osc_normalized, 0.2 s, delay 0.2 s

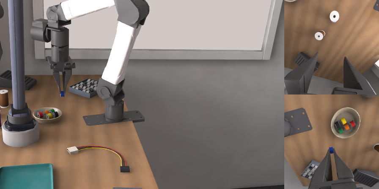R 155 -148 875, 2 1 -100, 4 100 1, 11. L 258 88 921, 2 -1 -100, -3 100 -1, 75. Camera -983 59 1367, 84 -37 -40, -37 -93 7

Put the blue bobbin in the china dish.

[-0.175, 0.163, -0.031, -0.015, 0.002, 0.216, 0.75, 0.000, 0.000, 0.000, 0.000, 0.000, 0.000, -1.00]
